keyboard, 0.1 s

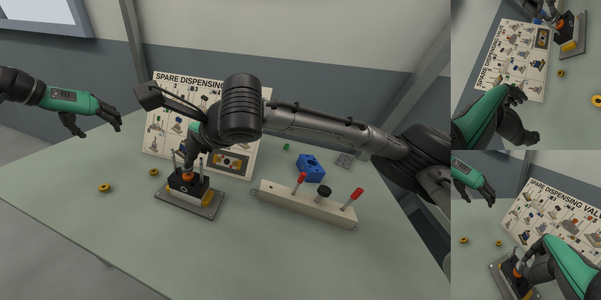R -73 239 276, -33 94 1, -16 -7 98, 0, tips 15 37 124, 16 57 125, 6 45 63, -10 43 56, -22 42 51. L -348 239 388, -11 92 37, -88 8 -46, 70, tips 15 -5 125, 21 -89 126, 4 -89 125, -12 -90 122, -28 -91 109. Base. Head -16 22. Camera 375, 4 59 81, 100 -7 0

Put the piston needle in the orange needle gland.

R> f2
